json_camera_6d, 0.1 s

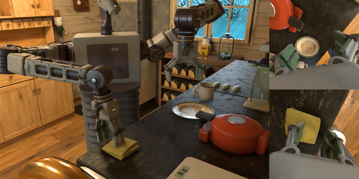R -87 179 846, 13 96 26, -78 -6 62, 69. L 195 -41 919, 2 94 34, -99 6 -10, 112. Camera 1383, -3 -94 -34
{"right": {"position": [-0.087, 0.179, 0.846], "rotation": [-0.611, 0.289, -0.737, -0.780, -0.064, 0.622], "gripper": 0.069}, "left": {"position": [0.195, -0.041, 0.919], "rotation": [0.117, 0.334, -0.935, -0.993, 0.062, -0.102], "gripper": 0.112}}

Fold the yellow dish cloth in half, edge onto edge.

{"right": {"position": [-0.088, 0.180, 0.847], "rotation": [-0.611, 0.289, -0.737, -0.781, -0.070, 0.620], "gripper": 0.068}, "left": {"position": [0.194, -0.041, 0.919], "rotation": [0.117, 0.333, -0.936, -0.993, 0.063, -0.101], "gripper": 0.112}}
